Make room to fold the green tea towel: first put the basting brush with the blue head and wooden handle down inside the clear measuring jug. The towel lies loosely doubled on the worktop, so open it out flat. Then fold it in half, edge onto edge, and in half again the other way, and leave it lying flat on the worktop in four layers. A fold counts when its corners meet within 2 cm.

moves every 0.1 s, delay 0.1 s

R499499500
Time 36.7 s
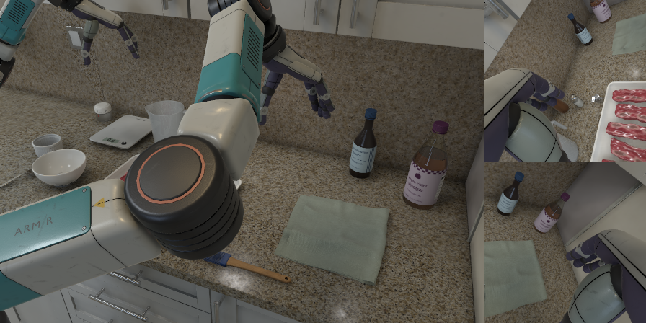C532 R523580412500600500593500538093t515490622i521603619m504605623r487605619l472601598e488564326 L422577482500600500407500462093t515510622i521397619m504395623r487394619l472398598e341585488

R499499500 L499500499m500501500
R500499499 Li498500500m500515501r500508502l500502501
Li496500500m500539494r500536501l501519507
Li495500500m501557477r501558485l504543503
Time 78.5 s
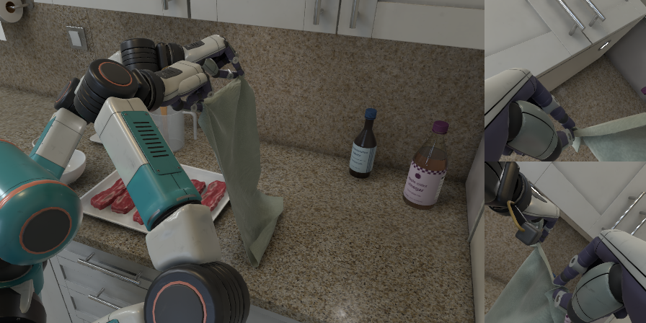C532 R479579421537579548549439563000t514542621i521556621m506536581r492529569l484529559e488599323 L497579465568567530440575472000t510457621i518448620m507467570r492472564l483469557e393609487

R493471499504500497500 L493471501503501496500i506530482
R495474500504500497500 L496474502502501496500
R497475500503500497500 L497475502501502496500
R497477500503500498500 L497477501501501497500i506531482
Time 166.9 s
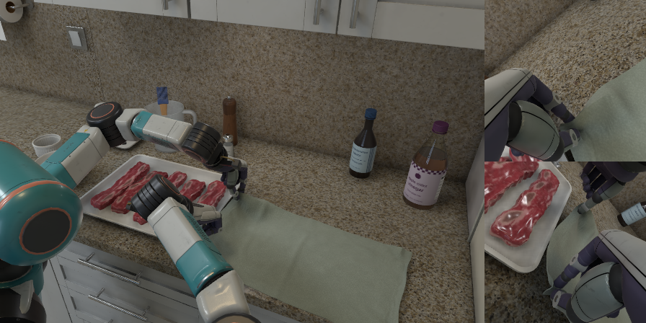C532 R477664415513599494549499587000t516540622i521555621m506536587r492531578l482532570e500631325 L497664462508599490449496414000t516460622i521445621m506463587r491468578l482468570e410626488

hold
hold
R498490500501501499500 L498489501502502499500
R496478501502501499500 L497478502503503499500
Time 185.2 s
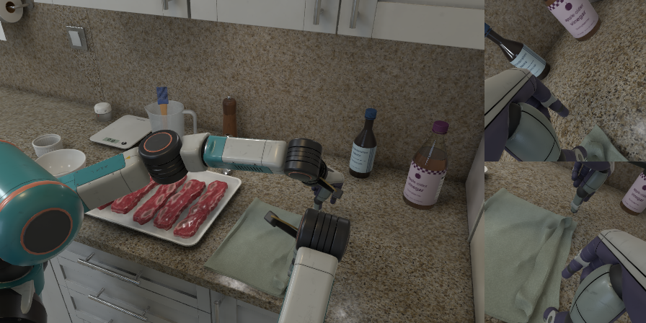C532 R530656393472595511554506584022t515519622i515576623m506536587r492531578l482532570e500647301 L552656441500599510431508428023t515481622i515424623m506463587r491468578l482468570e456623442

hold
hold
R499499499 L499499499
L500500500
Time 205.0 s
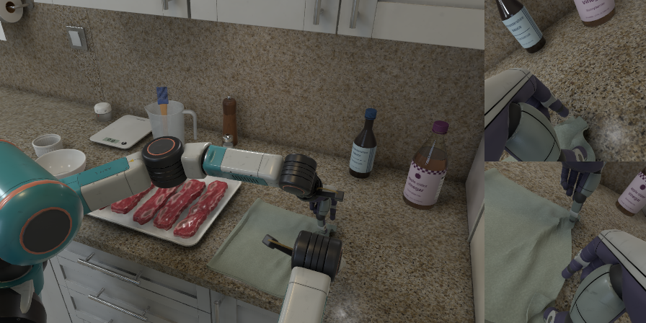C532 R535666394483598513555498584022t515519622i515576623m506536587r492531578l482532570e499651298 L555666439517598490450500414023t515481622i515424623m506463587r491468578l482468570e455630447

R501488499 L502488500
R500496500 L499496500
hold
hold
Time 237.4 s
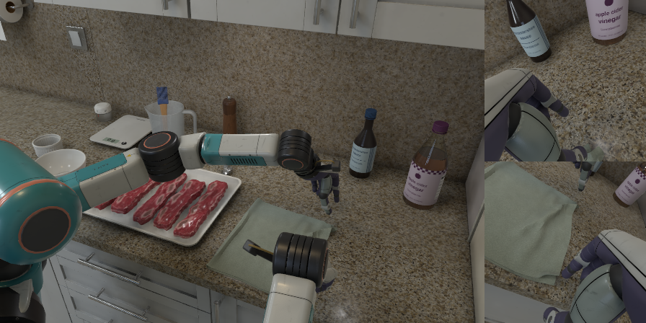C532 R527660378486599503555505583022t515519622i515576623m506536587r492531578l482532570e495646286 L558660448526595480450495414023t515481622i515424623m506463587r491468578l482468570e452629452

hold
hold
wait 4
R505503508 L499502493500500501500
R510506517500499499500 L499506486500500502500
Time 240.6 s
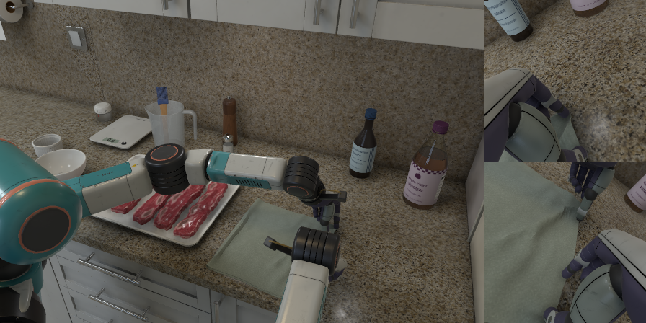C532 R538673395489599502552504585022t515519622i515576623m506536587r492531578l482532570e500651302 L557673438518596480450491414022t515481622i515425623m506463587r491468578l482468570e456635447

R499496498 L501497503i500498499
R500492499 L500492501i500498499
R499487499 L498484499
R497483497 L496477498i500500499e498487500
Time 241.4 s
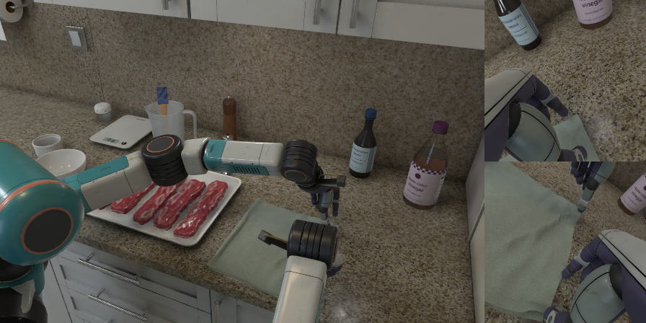C532 R534665390489599502553504585022t515519622i515576623m506536587r492531578l482532570e499648299 L555663437518596480450491414023t515481622i515424623m506463587r491468578l482468570e455629448

R495497493
R499500499 L500501501
hold
hold
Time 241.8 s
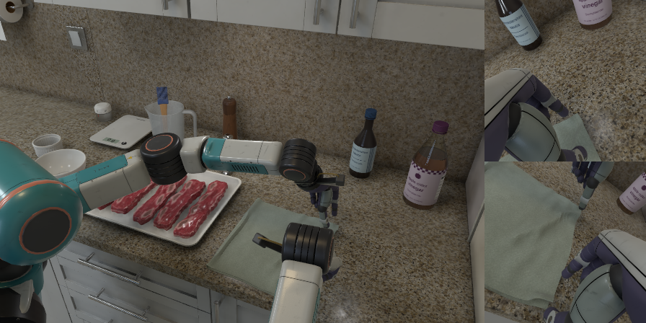C532 R532663387489599502552504585022t515519622i515576623m506536587r492531578l482532570e498647295 L555662437518596480450491414023t515481622i515424623m506463587r491468578l482468570e454628448

R499499500 L500499500
hold
R499499499
hold
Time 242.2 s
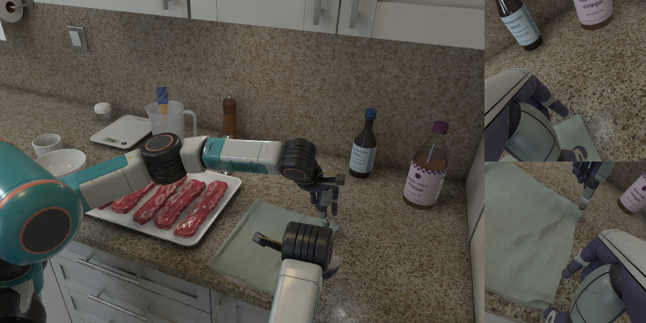C532 R532663387489599502552504585022t515519622i515576623m506536587r492531578l482532570e498647295 L555662438518596480450491414023t515481622i515424623m506463587r491468578l482468570e454628448

hold
R500500500
hold
hold
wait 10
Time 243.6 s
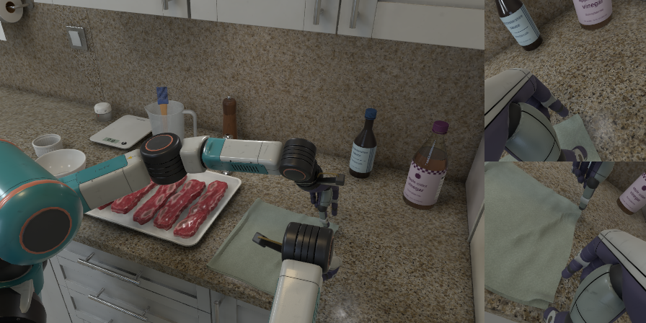C532 R532663387489599502552504585022t515519622i515576623m506536587r492531578l482532570e498647295 L555662437518596480450491414023t515481622i515424623m506463587r491468578l482468570e454628448

hold
hold
hold
R500499500 L500500500
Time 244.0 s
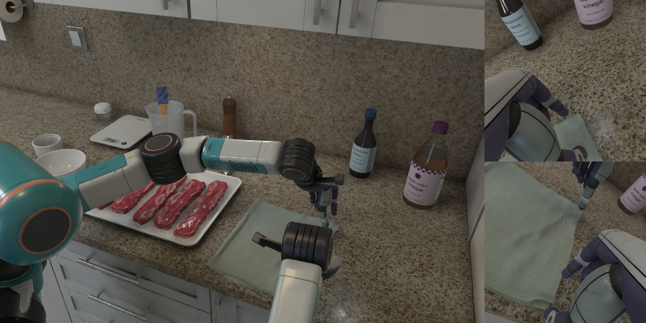C532 R532663387489599502552504585022t515519622i515576623m506536587r492531578l482532570e498647295 L554662438518596480450491414023t515481622i515424623m506463587r491468578l482468570e454628448

R500499499 L500500499
L500499499
hold
hold
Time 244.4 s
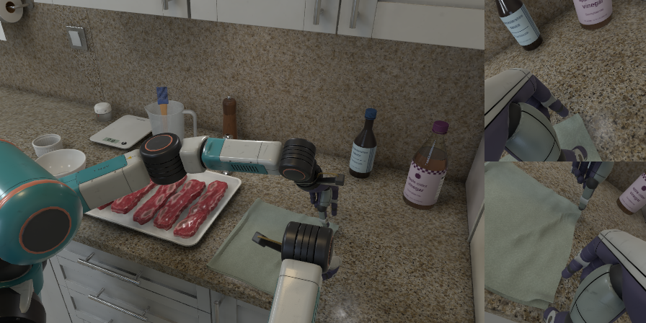C532 R532663387489599502552504585022t515519622i515576623m506536587r492531578l482532570e498647295 L555662437518596480450491414023t515481622i515424623m506463587r491468578l482468570e454628448

R499500501
hold
hold
hold
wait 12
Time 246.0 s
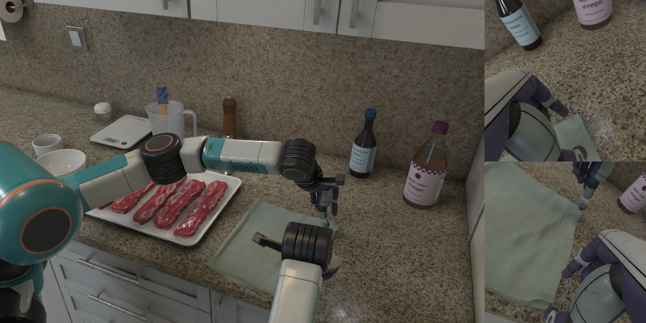C532 R532663387489599502552504585022t515519622i515576623m506536587r492531578l482532570e498647295 L555662437518596479450491414023t515481622i515424623m506463587r491468578l482468570e454628448

hold
hold
hold
L499499500
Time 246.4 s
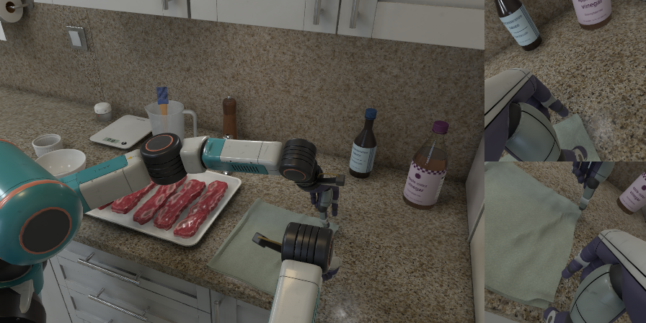C532 R532663387489599502553504585022t515519622i515576623m506536587r492531578l482532570e498647295 L555662437518596479450491414023t515481622i515424623m506463587r491468578l482468570e454628448

R500500501 L499500501
R500499500
L499499501
L500499500
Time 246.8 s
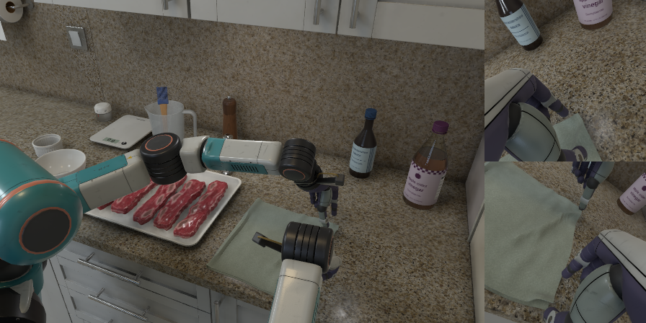C532 R532663387489599502552504585022t515519622i515576623m506536587r492531578l482532570e498647295 L554662437518596480450491414023t515481622i515424623m506463587r491468578l482468570e454628448

hold
hold
hold
hold
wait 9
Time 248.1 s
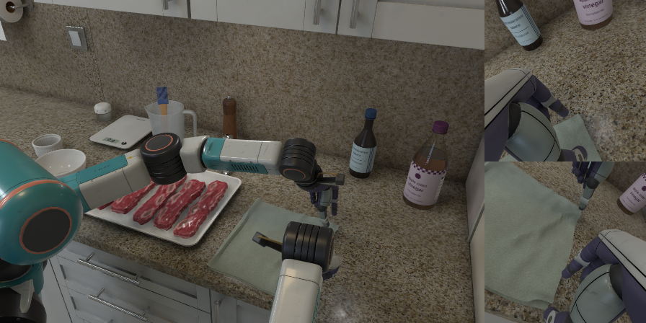C532 R532663387489599502552504585022t515519622i515576623m506536587r492531578l482532570e498647295 L555662437518596480450491414023t515481622i515424623m506463587r491468578l482468570e454628448

hold
hold
L499499499
hold
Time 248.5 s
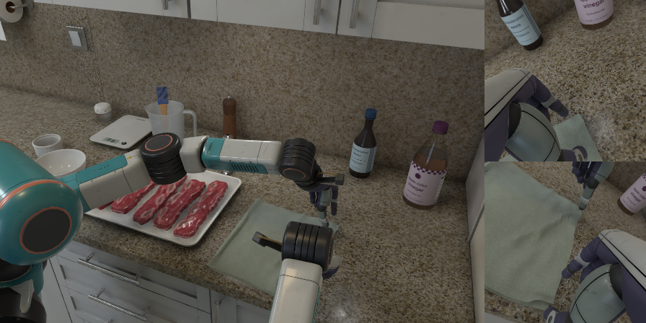C532 R532663388489599502552504585022t515519622i515576623m506536587r492531578l482532570e498647296 L554662438518596480450491414023t515481622i515424623m506463587r491468578l482468570e454628448

hold
hold
L500499499
hold
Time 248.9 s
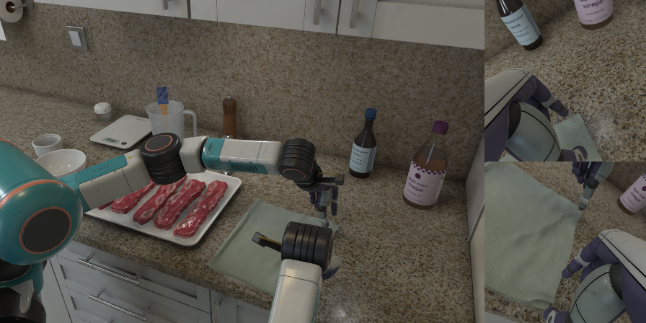C532 R532663387489599502552504585022t515519622i515576623m506536587r492531578l482532570e498647295 L554662437518596480450491414023t515481622i515424623m506463587r491468578l482468570e454628448

hold
R499500501
hold
hold
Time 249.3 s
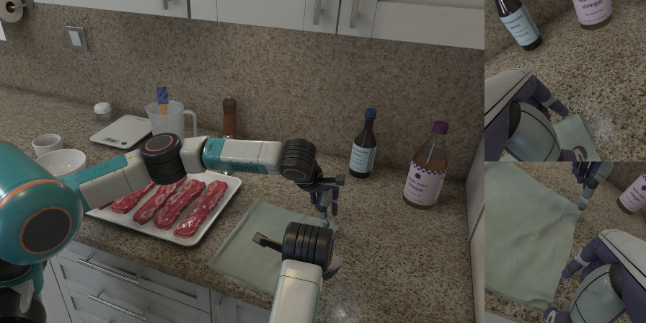C532 R532663387489599502552504585022t515519622i515576623m506536587r492531578l482532570e498647295 L555662437518596479450491414023t515481622i515424623m506463587r491468578l482468570e454628448

hold
hold
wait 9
R499499500
hold
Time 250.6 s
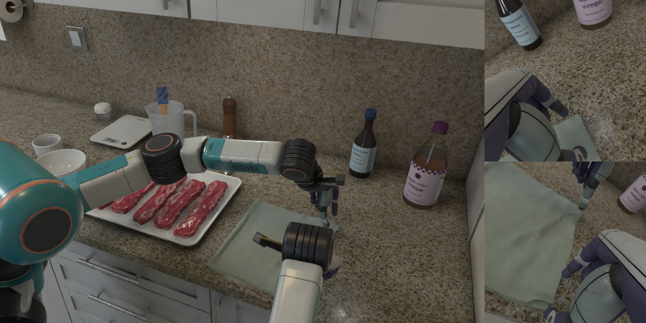C532 R532664387489599502552504585022t515519622i515576623m506536587r492531578l482532570e499647295 L555662437518596479450491414023t515481622i515424623m506463587r491468578l482468570e454628448

hold
R500500500 L500500501
R500499501
R500499501 L499499501
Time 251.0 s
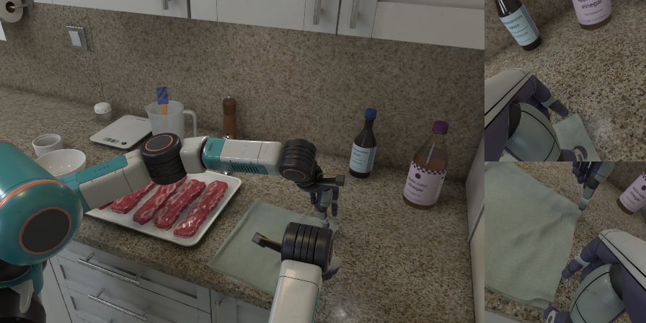C532 R532663387489599502552504585022t515519622i515576623m506536587r492531578l482532570e498647295 L555662437518596479450491414023t515481622i515424623m506463587r491468578l482468570e454628448

hold
hold
hold
L500499498
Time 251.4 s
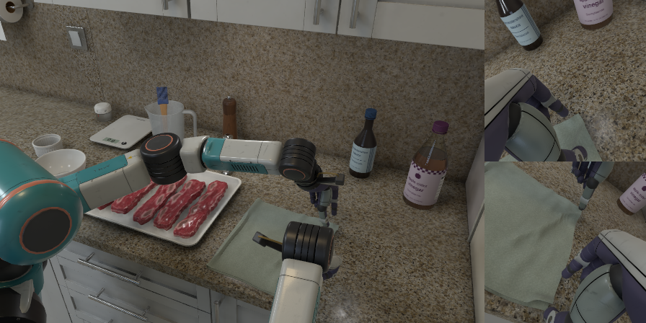C532 R532663388489599502552504585022t515519622i515576623m506536587r492531578l482532570e499647296 L555662438518596480450491414023t515481622i515424623m506463587r491468578l482468570e454628448

hold
hold
hold
hold
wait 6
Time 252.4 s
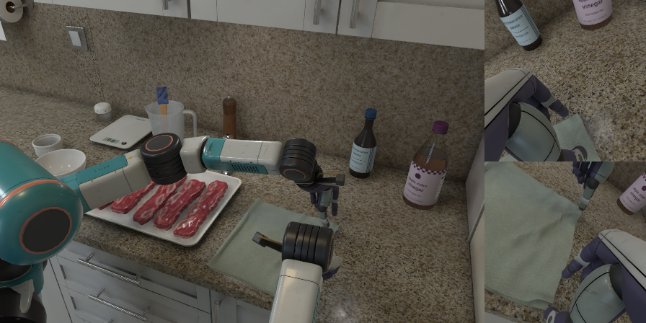C532 R532663387489599502552504585022t515519622i515576623m506536587r492531578l482532570e498647295 L555662437518596480450491414023t515481622i515424623m506463587r491468578l482468570e454628448

hold
hold
L499499500
hold
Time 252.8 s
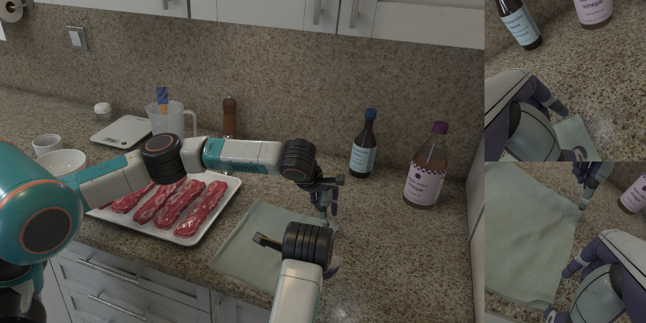C532 R532663388489599502552504585022t515519622i515576623m506536587r492531578l482532570e498647295 L554662437518596480450491414023t515481622i515424623m506463587r491468578l482468570e454628448

R500500500 L500500500
R500500499 L500500499
R500499499 L500499499
hold
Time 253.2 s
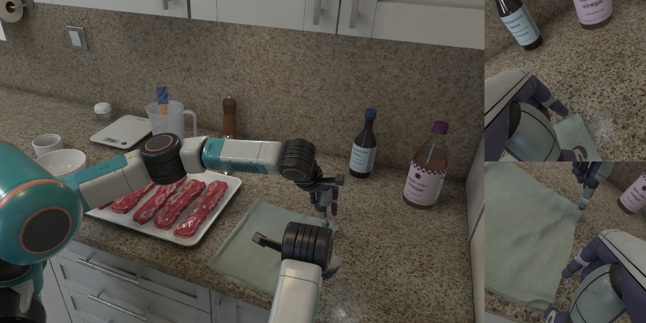C532 R532663387489599502552504585022t515519622i515576623m506536587r492531578l482532570e498647295 L555662437518596479450491414023t515481622i515424623m506463587r491468578l482468570e454628448

hold
hold
hold
hold
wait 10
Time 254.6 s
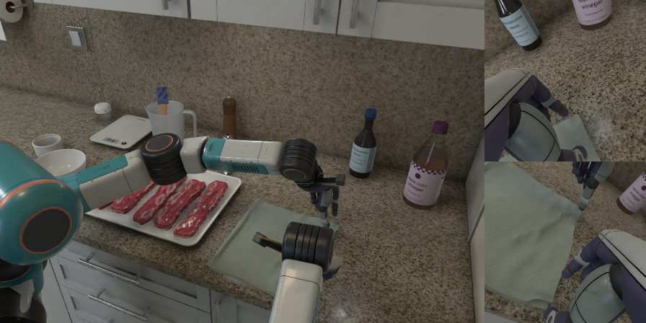C532 R532663387489599502553504585022t515519622i515576623m506536587r492531578l482532570e498647295 L555662437518596479450491414023t515481622i515424623m506463587r491468578l482468570e454628448

hold
hold
hold
hold
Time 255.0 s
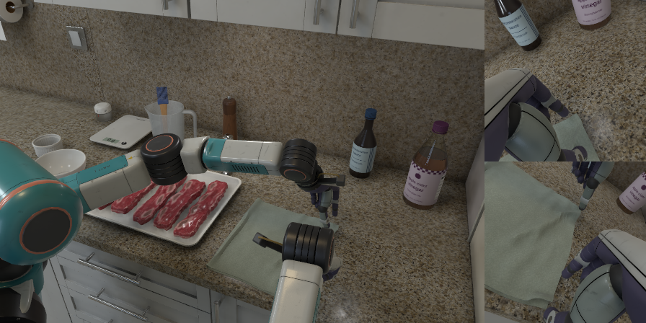C532 R532663387489599502553504585022t515519622i515576623m506536587r492531578l482532570e498647295 L555662437518596479450491414023t515481622i515424623m506463587r491468578l482468570e454628448

R499500501 L499500501
R499500502 L499500502
hold
hold
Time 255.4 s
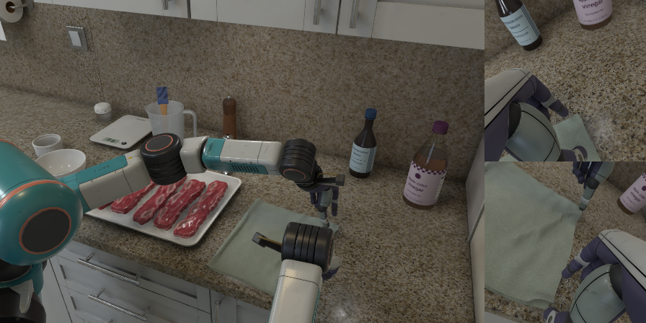C532 R532663387489599502552504585022t515519622i515576623m506536587r492531578l482532570e498647295 L555662437518596480450491414023t515481622i515424623m506463587r491468578l482468570e454628448

L499499500
L494498499501501500500
L484497496501502501500
L472497494502502502500
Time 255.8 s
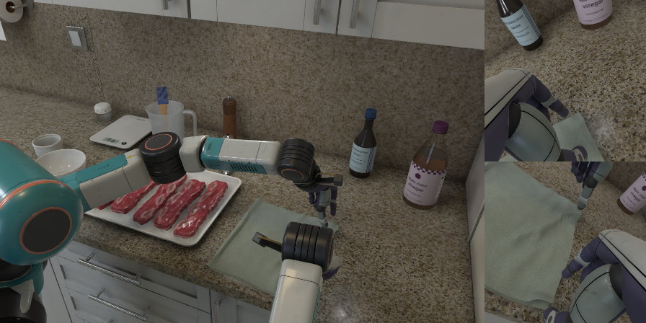C532 R532663387489599502552504585022t515519622i515576623m506536587r492531578l482532570e498647295 L553662437518596480449492414023t515481622i515424623m506463587r491468578l482468570e454628449

L460496493503503503500
L452495492504504503500
L448494491504505504500e475490529
R500499500 L447495490504505504500e476489525
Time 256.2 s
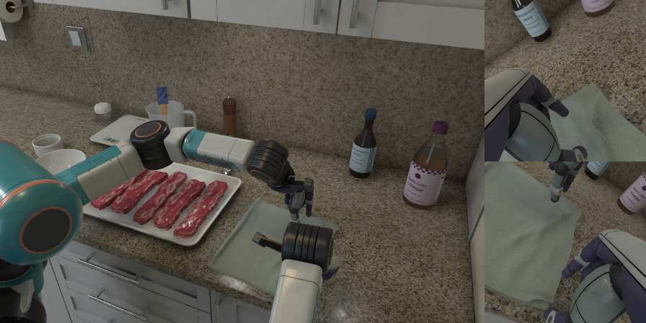C532 R532663387489599502552504585022t515519622i515576623m506536587r492531578l482532570e498647295 L535661434513598485445494417023t515481622i515424623m506463587r491468578l482468570e446626461

L447496487504504504500e479490519
L449498484504504505500
L452500481504505505500
R495499500501500500500 L455503476504505505500e492493505
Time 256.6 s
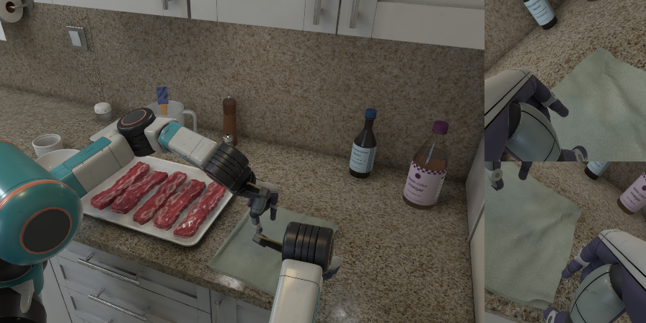C532 R532663387489599502552504585022t515519622i515576623m506536587r492531578l482532570e499647295 L512659428507599490440497420023t515481622i515424623m506463587r491468578l482468570e436622470

R487500501502501502500 L459506472504504504500e496484497
R483503502503502503500 L462507468504504504500e498474490
R483505502504503503500 L464508467503504504500e501472484
R487507501 L470510471503503504500e502475484
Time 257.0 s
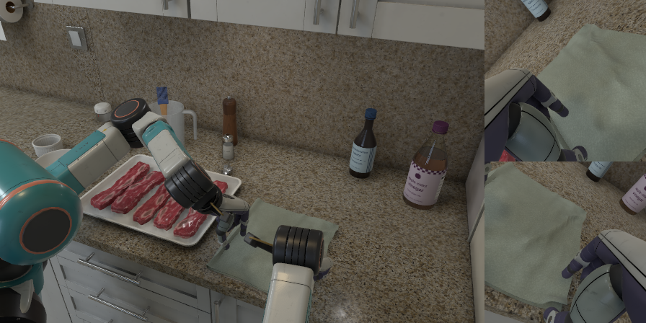C532 R527664388486599506554503584022t515519622i515576623m506536587r492531578l482532570e498649294 L494662416502600496435498424023t515481622i515424623m506463587r491468578l482468570e434616470

R492510501501501501500 L479514480502502503500e504484486
R496511501 L488515488501502502500e505495491
R498510500 L495514495
R500512500 L499514499
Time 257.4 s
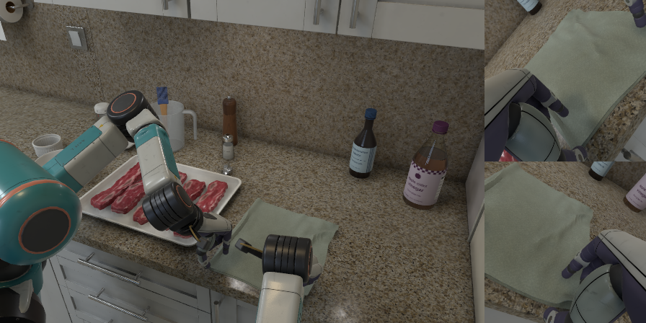C532 R523669389485599507555502583022t515519622i515576623m506536587r492531578l482532570e497651291 L486668408499600499433498426023t515481622i515424623m506463587r491468578l482468570e435608464

R501510499 L501512500
R500507499 L500509499
R500504499 L500505499
hold
